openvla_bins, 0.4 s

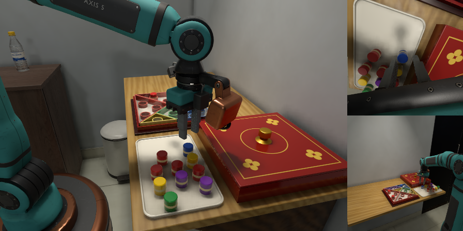R 39 38 559, 0 88 47, 74 -32 59, 33. Camera 366, 0 -89 -46

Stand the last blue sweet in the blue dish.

127 131 126 128 128 128 77
